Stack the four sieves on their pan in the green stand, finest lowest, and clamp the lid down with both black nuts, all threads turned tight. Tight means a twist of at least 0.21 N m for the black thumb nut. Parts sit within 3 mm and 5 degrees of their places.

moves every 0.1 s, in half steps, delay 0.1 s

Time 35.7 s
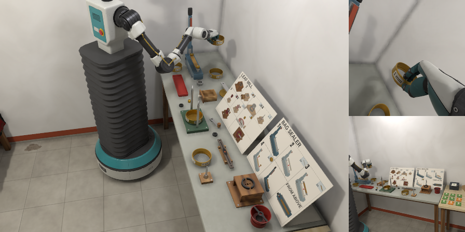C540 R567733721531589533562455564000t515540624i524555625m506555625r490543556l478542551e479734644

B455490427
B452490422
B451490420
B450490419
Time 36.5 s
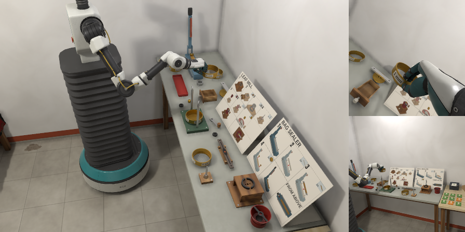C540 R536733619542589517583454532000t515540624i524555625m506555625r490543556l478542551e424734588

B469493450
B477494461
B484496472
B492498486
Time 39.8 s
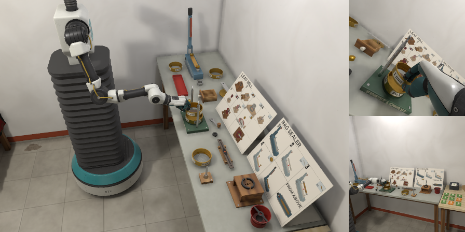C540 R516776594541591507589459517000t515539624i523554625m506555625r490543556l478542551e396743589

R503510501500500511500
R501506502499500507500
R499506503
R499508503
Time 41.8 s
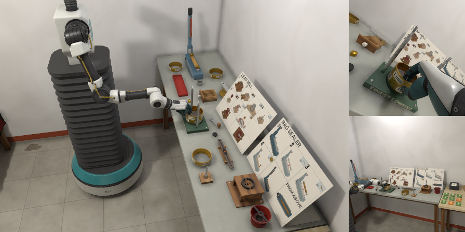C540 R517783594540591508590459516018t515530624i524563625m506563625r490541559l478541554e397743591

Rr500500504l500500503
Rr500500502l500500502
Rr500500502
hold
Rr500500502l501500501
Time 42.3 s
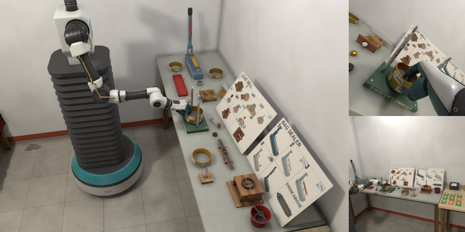C540 R517783594540591508590459516019t515530624i524563625m506563625r490541565l478540558e397743591

R499490503r500499501
R499480503
R498464501
R496448502501498497500
R484444509501494493500
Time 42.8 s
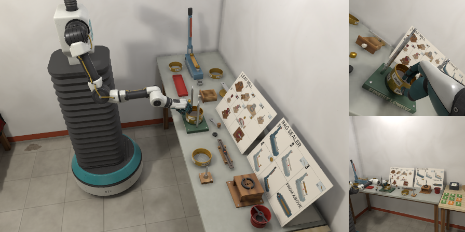C540 R517779594541591508590459516019t515530624i524563625m506563625r490540566l479540559e396743589

R461452521501490491500
R441468530501488491500
R429482537501490491500
R434494535501492493500
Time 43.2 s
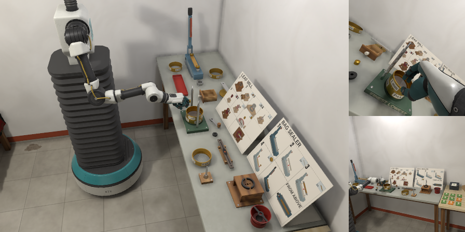C540 R510771598545589511586454522019t515530624i524563625m506563625r490540566l479540559e386744585

R451500528
R474498516501496497500
hold
R499498503
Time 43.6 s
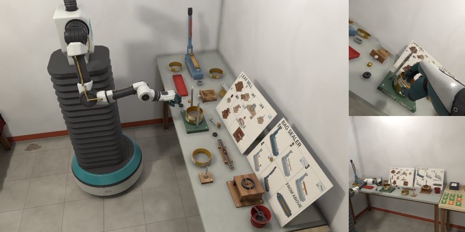C540 R501771603547587513584451524019t515530624i524563625m506563625r490540566l479540559e379745585

hold
hold
hold
B500502507
B499506518
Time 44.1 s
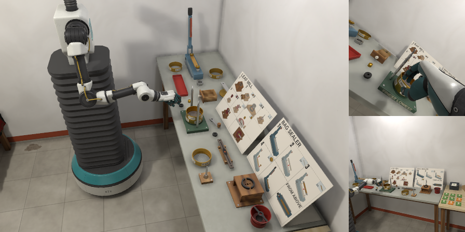C540 R501771603547587514584451524019t515530624i524563625m506563625r490540566l479540559e380745586

B498510532
B497513544
B496517556
B495520565
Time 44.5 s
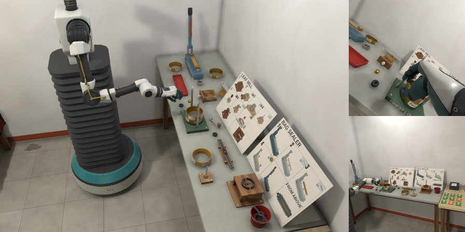C540 R504771621546587519581451533019t515530624i524563625m506563625r490540566l479540559e386745593

B494522572
B494523576
B494524579
B494524579
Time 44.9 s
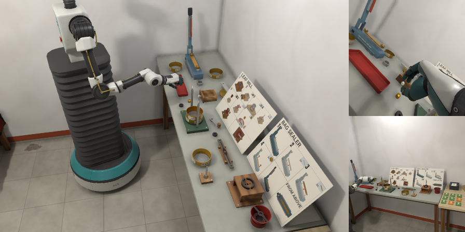C540 R505771661541587528572451549019t515530624i524563625m506563625r490540566l479540559e395745609

B494523576
B494521570
B495519564
B496516554
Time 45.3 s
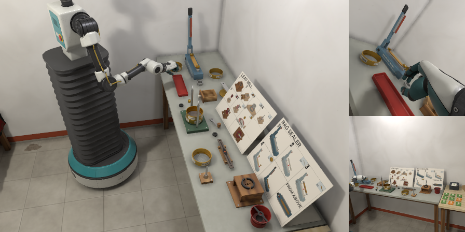C540 R496771700534587536560451563019t515530624i524563625m506563625r490540566l479540559e400745625

B497513543
B498509530
B499505516
hold
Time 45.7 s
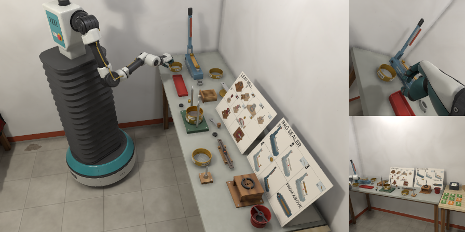C540 R488771720530587539552451570019t515530624i524563625m506563625r490540566l479540559e401745633

hold
hold
hold
hold
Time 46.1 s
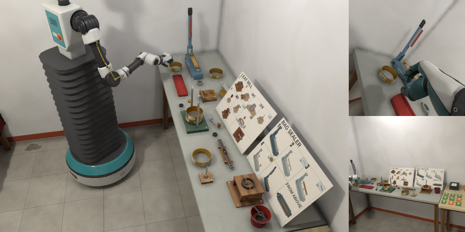C540 R488771720529587539552451570019t515530624i524563625m506563625r490540566l479540559e401745633

R500498511
R504502520500498500500
R510508537500496500500
R514516553500494500500
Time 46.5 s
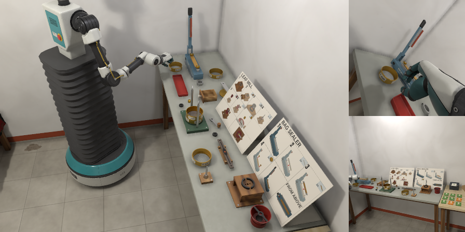C540 R489771722529587540552451570019t515530624i524563625m506563625r490540566l479540559e402746637

R519528570500492500500
R521536578500490500500
R519538575500492500500
R515536559500494500500
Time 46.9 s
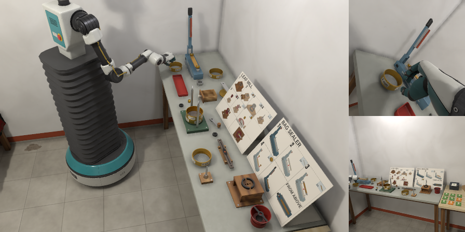C540 R493778736527587541548451573019t515530624i524563625m506563625r490540566l479540559e406746652

R508526540500496500500
R504516524
R500504511499498498500
hold
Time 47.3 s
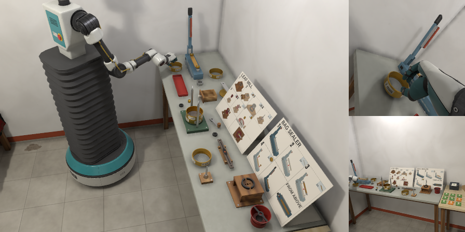C540 R495783743525587542546451574019t515530624i524563625m506563625r490540566l479540559e408745659

hold
hold
hold
R498506501
R500516500
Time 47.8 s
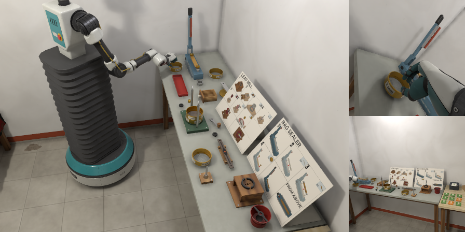C540 R495784743526587542545451575019t515530624i524563625m506563625r490540566l479540559e408745659

R497530499
R497538499
R497542499
R498536501t500504500i500495500m500495500
